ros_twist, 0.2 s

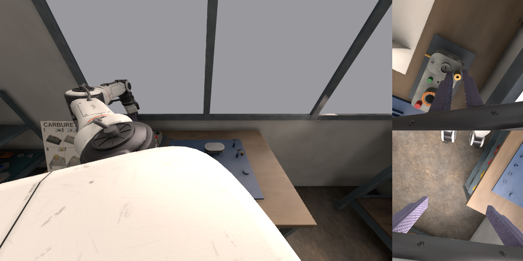R 441 5 423, 0 0 -100, 0 100 0, 128. L -17 814 101, 0 0 -100, -25 97 0, 21. Base. Head 70 38. Camera 100 81 587, 27 74 -61, 94 -34 0

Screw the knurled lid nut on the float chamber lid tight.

right_twist: {linear: {x: 0.000, y: 0.000, z: 0.000}, angular: {x: 0.00, y: 0.00, z: 0.00}}
right_gripper: {position: 0.128}
left_twist: {linear: {x: 0.000, y: 0.000, z: 0.000}, angular: {x: -0.04, y: 0.02, z: 1.96}}
left_gripper: {position: 0.021}
cmd_vel: {linear: {x: 0.000, y: 0.000}, angular: {z: 0.00}}
head: {pan: 0.00, tilt: 0.00}
